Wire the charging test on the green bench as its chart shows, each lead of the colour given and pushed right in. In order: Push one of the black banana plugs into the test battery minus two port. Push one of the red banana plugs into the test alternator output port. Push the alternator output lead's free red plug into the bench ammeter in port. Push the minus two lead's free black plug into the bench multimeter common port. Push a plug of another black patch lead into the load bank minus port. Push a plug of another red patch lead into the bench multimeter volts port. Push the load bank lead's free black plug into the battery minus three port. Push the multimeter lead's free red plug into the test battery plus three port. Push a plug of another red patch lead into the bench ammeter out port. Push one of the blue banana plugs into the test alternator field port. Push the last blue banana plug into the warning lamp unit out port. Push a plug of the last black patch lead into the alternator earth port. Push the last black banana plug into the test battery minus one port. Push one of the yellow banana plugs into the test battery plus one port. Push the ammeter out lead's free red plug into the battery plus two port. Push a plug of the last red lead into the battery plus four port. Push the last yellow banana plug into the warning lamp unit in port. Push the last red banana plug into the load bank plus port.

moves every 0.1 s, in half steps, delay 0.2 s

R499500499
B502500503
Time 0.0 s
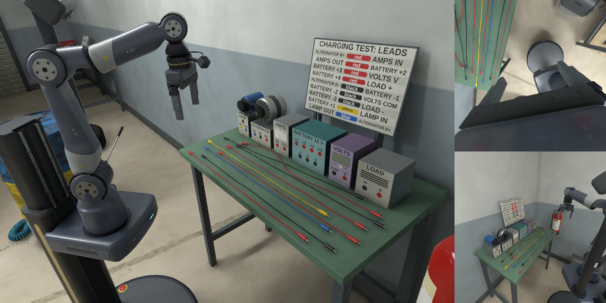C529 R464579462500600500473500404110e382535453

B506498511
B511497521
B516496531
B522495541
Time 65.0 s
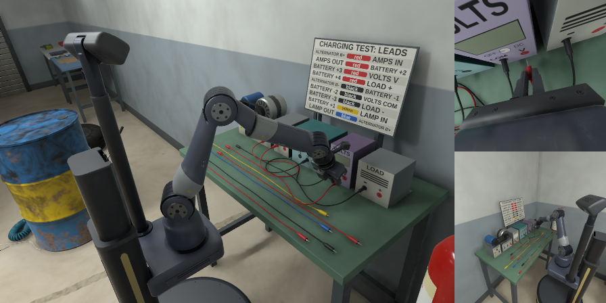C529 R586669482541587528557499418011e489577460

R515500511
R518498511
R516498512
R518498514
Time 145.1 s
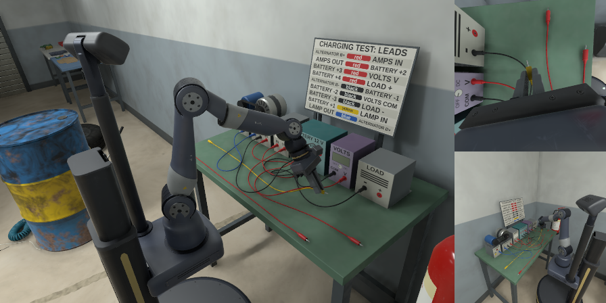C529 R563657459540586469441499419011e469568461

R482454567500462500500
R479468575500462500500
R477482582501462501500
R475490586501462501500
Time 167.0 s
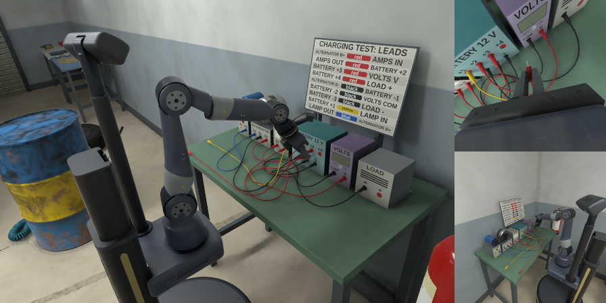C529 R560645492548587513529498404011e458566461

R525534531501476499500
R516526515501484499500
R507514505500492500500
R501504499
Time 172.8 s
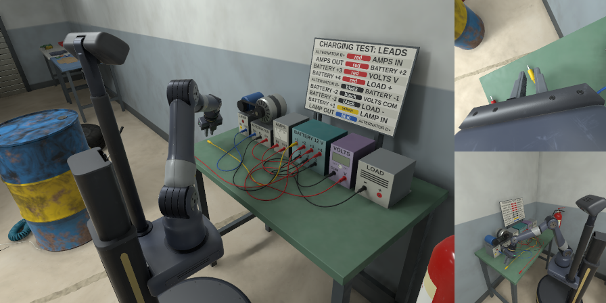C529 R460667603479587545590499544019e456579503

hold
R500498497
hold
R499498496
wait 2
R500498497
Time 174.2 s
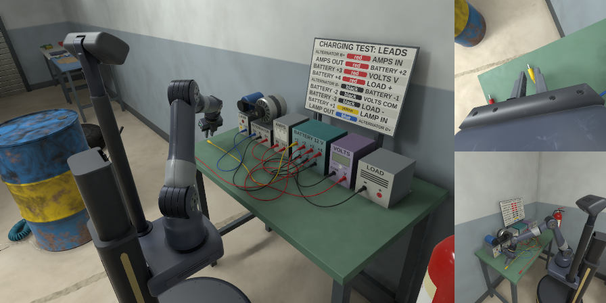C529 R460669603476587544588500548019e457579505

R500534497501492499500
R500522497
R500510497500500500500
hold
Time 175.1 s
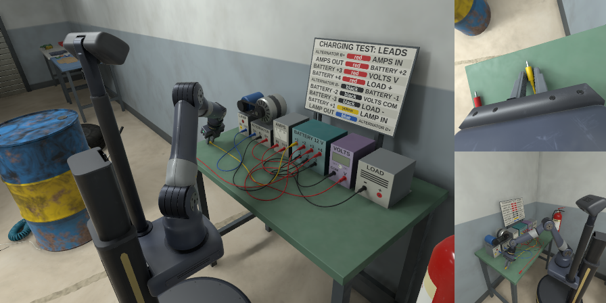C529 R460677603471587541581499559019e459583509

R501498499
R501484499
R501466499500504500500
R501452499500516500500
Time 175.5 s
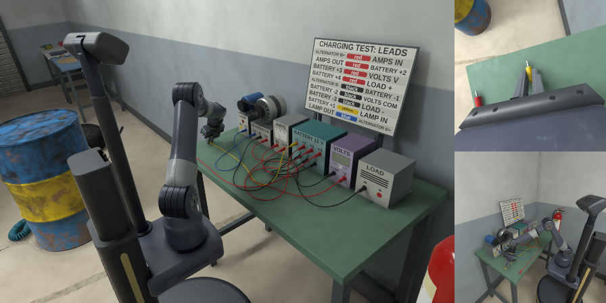C529 R460677603471587541581499559011e459583509

R501450499500530500500
R508454500500536500500
R515460502500536500500
R525464504500536500500
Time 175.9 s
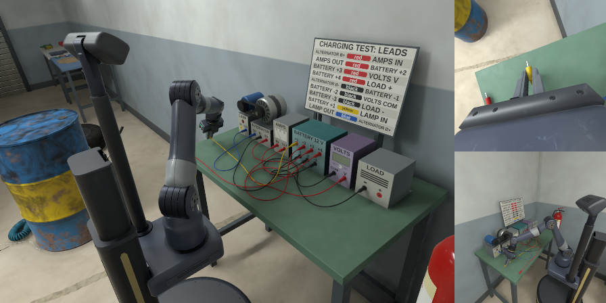C529 R460669603476587544587499549011e457579505

R529466506501538499500
R529468506501538499500
R529470506500538500500
R532476506500538500500
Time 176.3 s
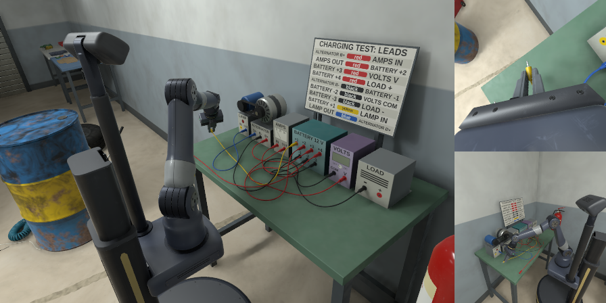C529 R465661604490587549597499522011e455577500

R532482506500536500500
R531488507500536500500
R534496508500538500500
R535502509501538499500
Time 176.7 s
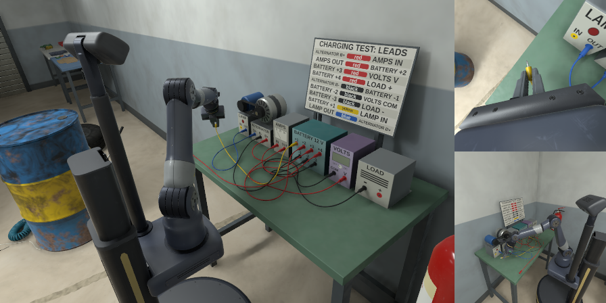C529 R471656606502587550600499498011e454576500

R535506509501538499500
R536512511500538500500
R536518511500538500500
R535520509500538500500
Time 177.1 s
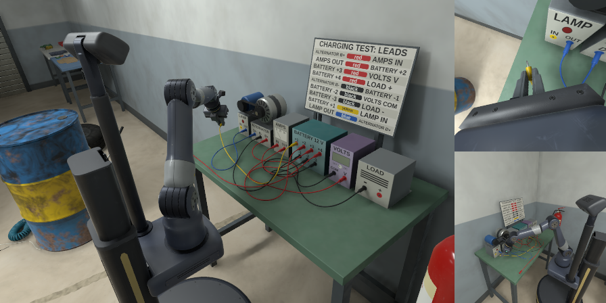C529 R479656608518587547594499466011e454578503

R533520510501536499500
R532522509501536499500
R528524510500534500500
R522526510500532500500
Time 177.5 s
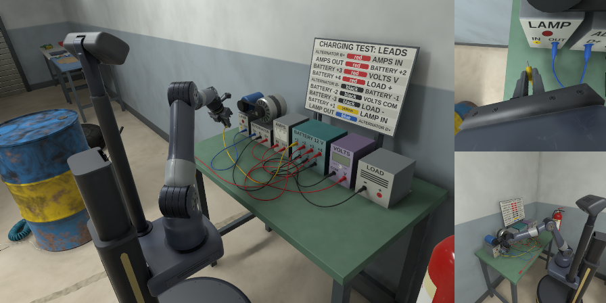C529 R487661611530587540581499441011e455582510

R518526508500530500500
R514520506501524499500
R510514505501518499500
hold
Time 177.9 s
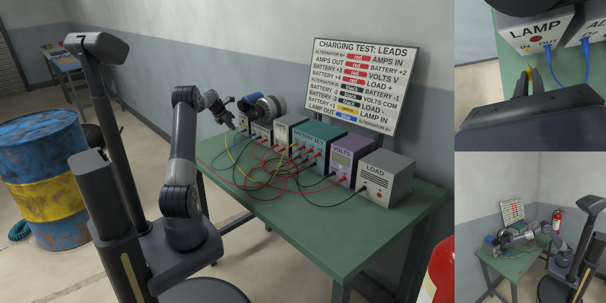C529 R492666613538587532566499425011e456589517

R501500499
R500498497
hold
hold
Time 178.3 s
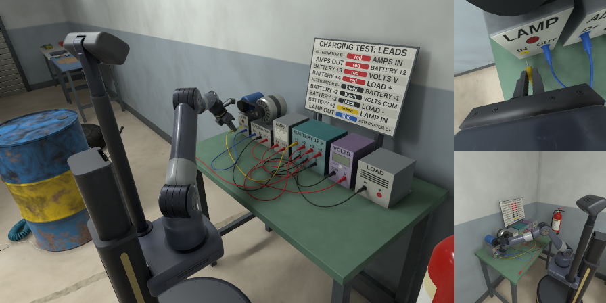C529 R494669615542586528557499418011e456591520

hold
R501498499
R510498505500502503500
R516500509
R519500510
R518498511
R518498511
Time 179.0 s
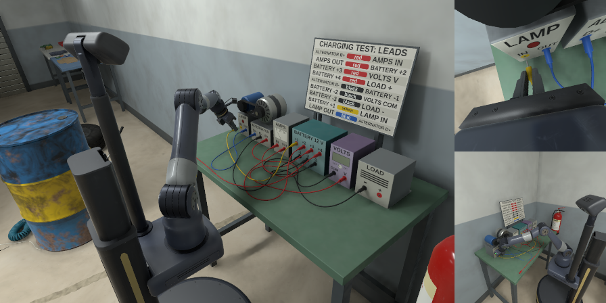C529 R496669616541587527557499418011e457592521

R519498510
R521498511
R521498511
hold
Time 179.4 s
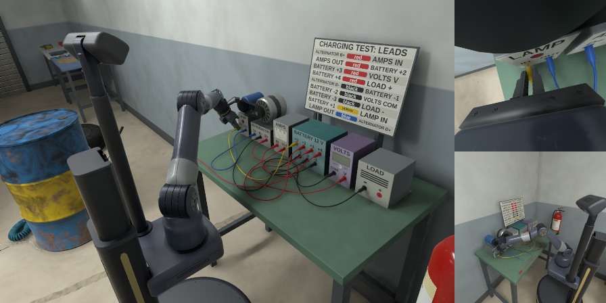C529 R499669618541587527557499418011e459595523

R512498505
hold
hold
R506498500501500499500
R501498499500500500510
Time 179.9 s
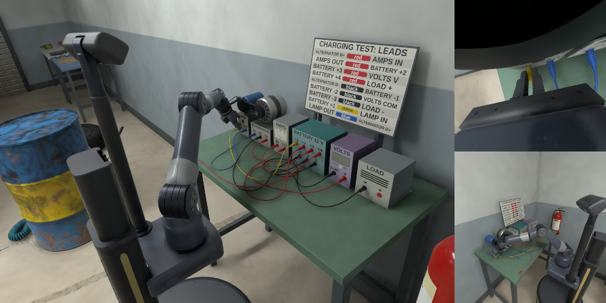C529 R500669619540588527557499418011e460596524

R500498497500500500508
hold
hold
R497494497
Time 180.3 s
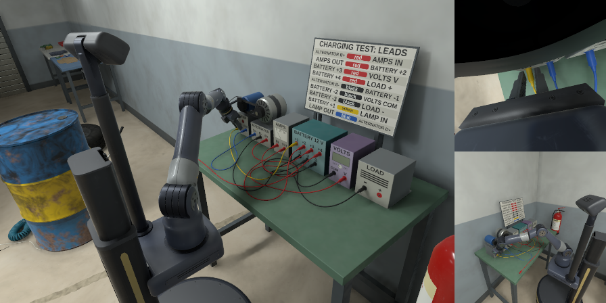C529 R500669619540588526557499418019e460596524

R492482494
R484468488500498500500
R474450480500488500500
R466440474501476501500
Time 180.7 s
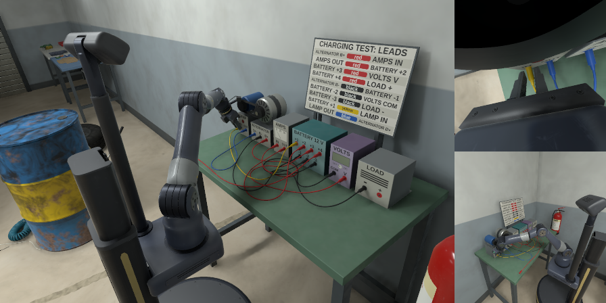C529 R500667619540588527557499418019e459595523

R455446468501468501500
R447458462500464500500
R441470458500464500500
R439476458500464500500
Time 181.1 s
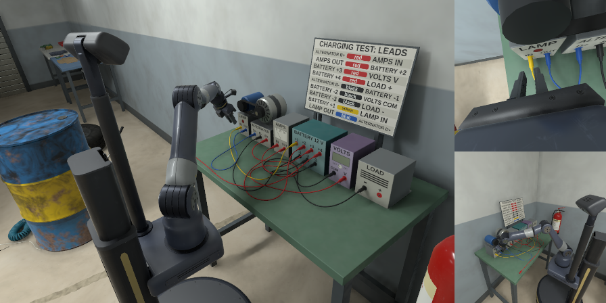C529 R492657614535588533569500428019e456586514

R437484457500464500500
R437490457500464500500
R436494455500464500500
R436498455501464501500
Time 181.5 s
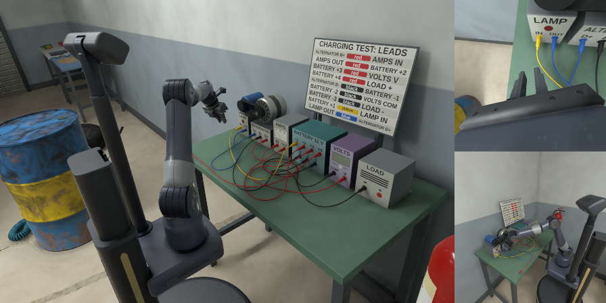C529 R479652605525587542586499450019e452577501

R437498457501464501500
R435498457500464500500
R435500457500464500500
R436504455500464500500
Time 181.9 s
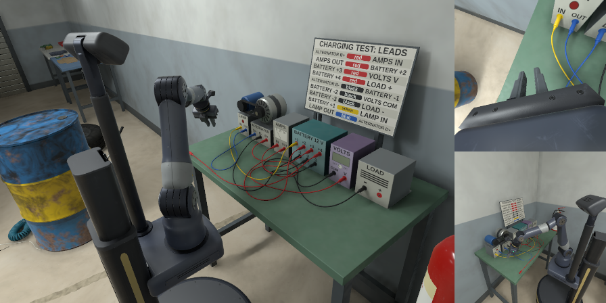C529 R465651595513587548597500475019e449571489

R437510457501464501500
R440516457500462503500
R443526460500462500500
R448534466500464500500
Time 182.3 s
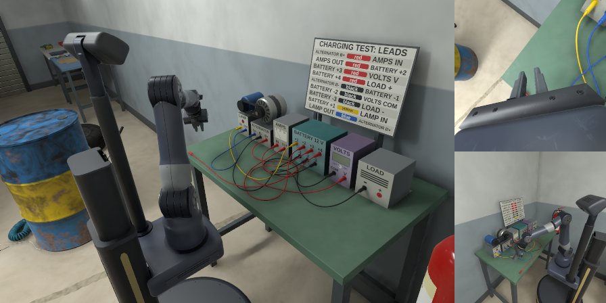C529 R450653586500587550600499502019e446568480

R462544475501466501500
R476550482501468501500
R488544489500474500500
R496530496500482500500
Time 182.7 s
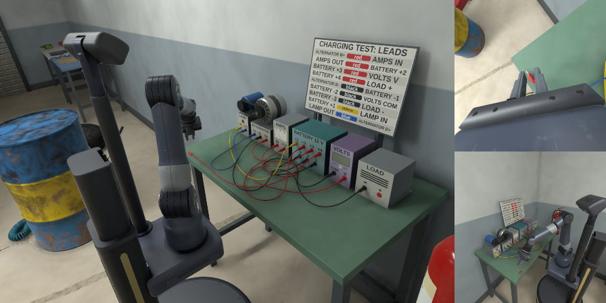C529 R439660579486586548596499530019e445567478

R500514497
hold
hold
R502506496500494500500
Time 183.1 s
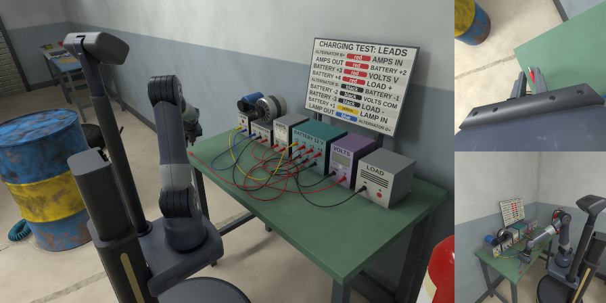C529 R438667578479586546591500542019e446569482

R502514493500486500500
R503526492499480501500
R503534492500476500500
R502538493500484500500
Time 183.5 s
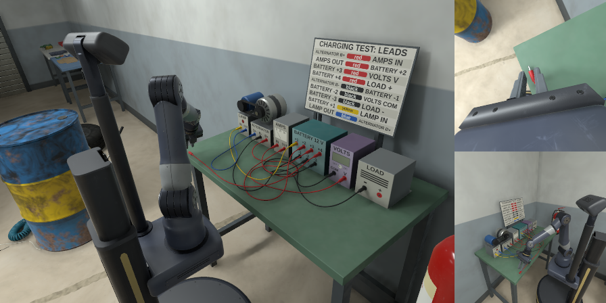C529 R438669577477586545588500547019e447569484

R502534496500492500500
R502522496
R500508497
R500504497
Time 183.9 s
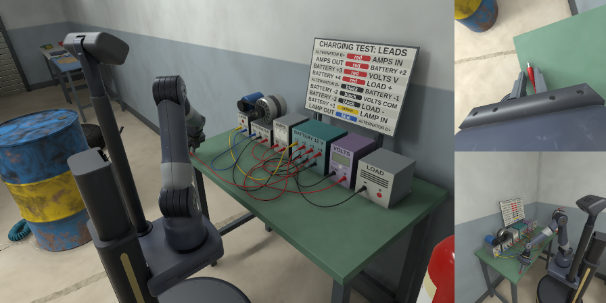C529 R438677576471587541582500558019e448571489

hold
R501504499499500499481
hold
hold
